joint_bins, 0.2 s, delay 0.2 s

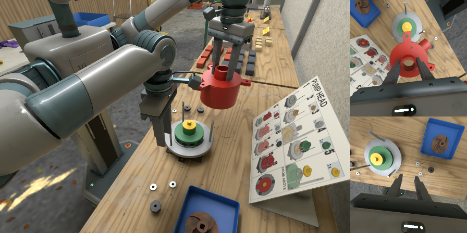R joints 106 36 -85 108 -74 99 -115, 551 -151 192, 1 1 -100, 16 -99 -1, 43. L joints 125 22 -107 81 122 -93 121, 633 119 289, 0 0 -100, -92 40 1, 54. Torso joints 631. Base. Camera 753 -444 586, -36 65 -67, 88 47 -2

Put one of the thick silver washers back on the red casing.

115 138 121 135 113 118 121 84 132 117 132 130 134 131 141 87 128 128 128 128
